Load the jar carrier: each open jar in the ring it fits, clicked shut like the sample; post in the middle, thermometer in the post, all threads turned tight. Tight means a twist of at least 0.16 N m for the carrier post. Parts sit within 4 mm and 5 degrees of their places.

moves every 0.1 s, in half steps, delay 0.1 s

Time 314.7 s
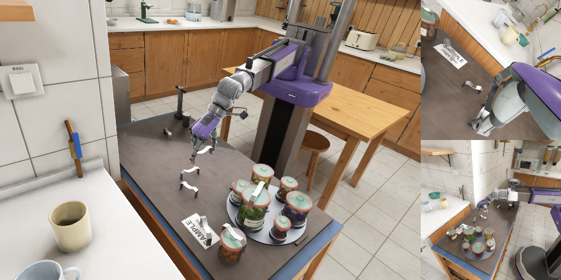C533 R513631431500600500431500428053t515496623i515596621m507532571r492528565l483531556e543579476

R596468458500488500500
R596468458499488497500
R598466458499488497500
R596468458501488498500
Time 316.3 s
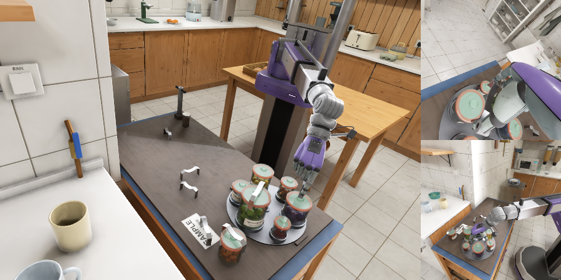C533 R589627397500600500456500410053t515496623i515596621m507532571r492528565l483531556e600576449

hold
hold
hold
R499498502
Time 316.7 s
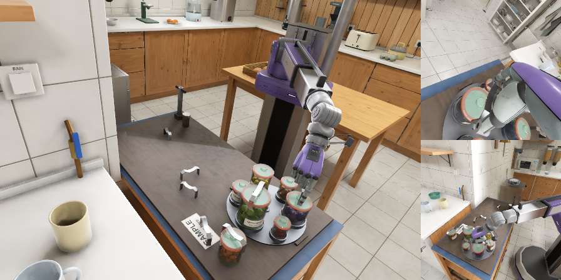C533 R589632396500600500456500410053t515496623i515596621m507532571r492528565l483531556e600580449

hold
R497498503
R497498503
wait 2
R499514502
R499530502
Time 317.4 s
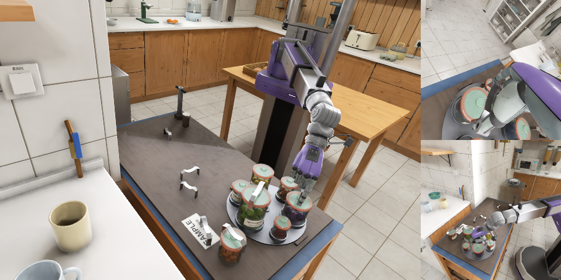C533 R589632396500600500456500410053t515496623i515596621m507532571r492528565l483531556e600580449

R499538502
R499540502
R499534502
R499526502
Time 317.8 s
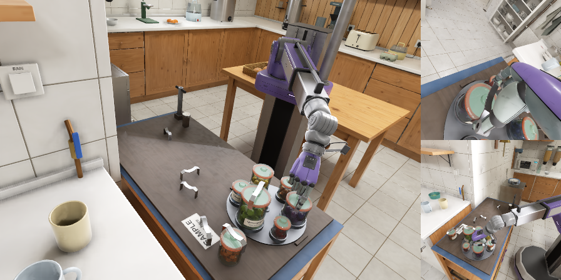C533 R589640396500600500456500410053t515496622i515596621m507532571r492528565l483531556e600587448

R499526502
hold
R497512501
R497502501
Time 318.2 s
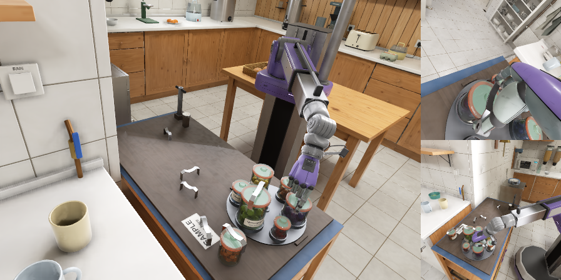C533 R589641396500600499457499410053t515496622i515597620m507532571r492528565l483531556e600589448

R497490501
R497482501
R499482502
R498484504
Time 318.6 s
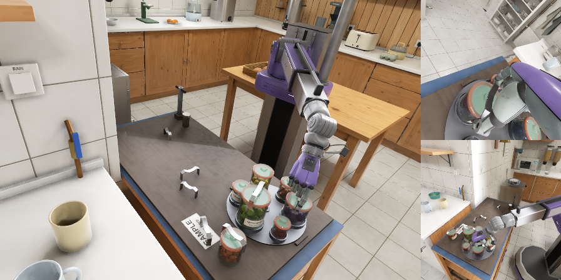C533 R589640396500600500456500410053t515497623i515597620m507532571r492528565l483531556e600587448

hold
hold
hold
hold
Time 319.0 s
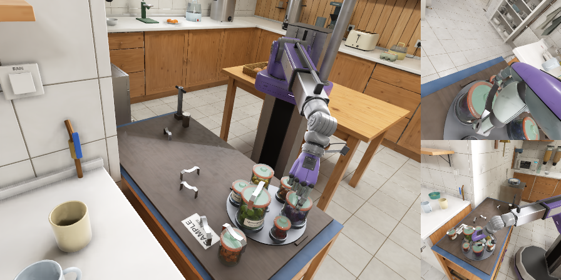C533 R589639396500600500456500410053t515497623i515597620m507532571r492528565l483531556e599586448

R503502503
R502510505
R502508505
hold
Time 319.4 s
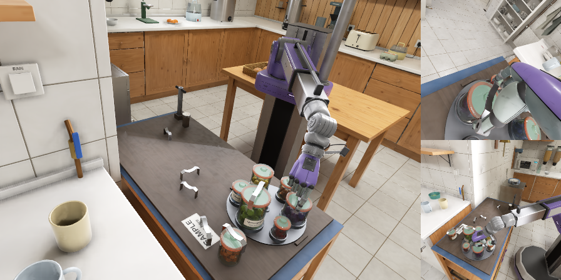C533 R589641396500600500457500410053t515497623i515597620m507532571r492528565l483531556e600588449

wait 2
Rt501516501i501486502
R499494502t501500500i501500500r500500499
R499476502t500499500i500501500r500500499
R497454503r499500500
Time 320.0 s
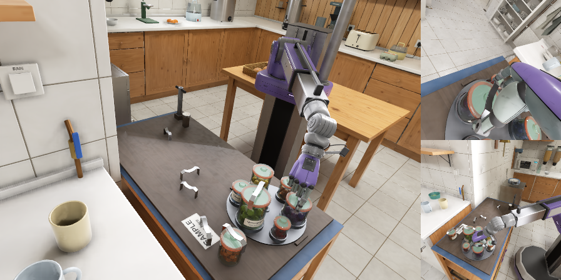C533 R589640397500600500456500410055t515495622i516598620m507532571r492528565l483531556e600588449

R489426504500498500500t499500500r499500500
R475410506500494500500t500498500i500502499m500500503r500500502l500500502
R447418511500486500500t500497500i500503499m500502509r500501505l500499505
R418438516500480500500t500496500i500503499m500502510r500501505l499500507
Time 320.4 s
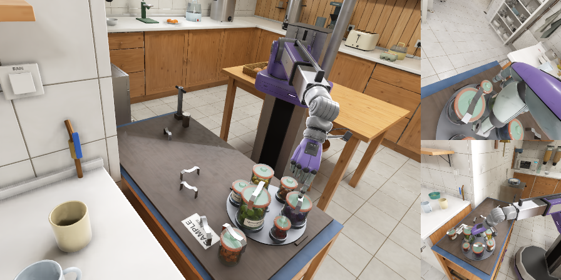C533 R586625397500600500459500409056t515494622i515599620m507532572r492528566l483531557e597577449

R397464519500476500500i500502499m500503509r500501504l499501510
R392486521501474498500m499503508r500502506
R389500522500474500500i500501500
R389506522500474500500r499502504
